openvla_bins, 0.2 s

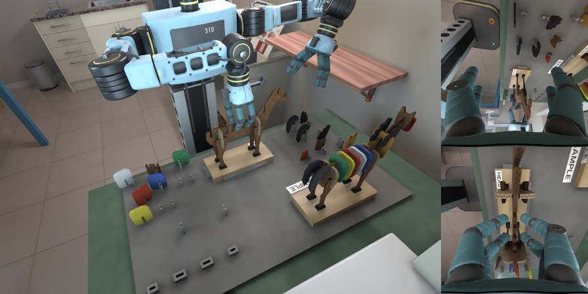R 62 -79 712, 10 75 65, 41 56 -72, 18, tips 18 -17 131, 19 17 131, -19 17 131, -19 -17 131. L 301 -251 801, -29 83 47, 53 55 -65, 112, tips 19 66 131, 19 -66 131, -19 -66 131, -19 66 131. Base. Camera 1419, -7 -73 -68

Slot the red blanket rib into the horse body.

116 117 110 128 126 126 45 128 128 128 128 128 128 128 128 128 128 128 128 128 128 128 128 128 128 255 128 128 128 128 128 128 128 128 128 128 128 128 128 128 128
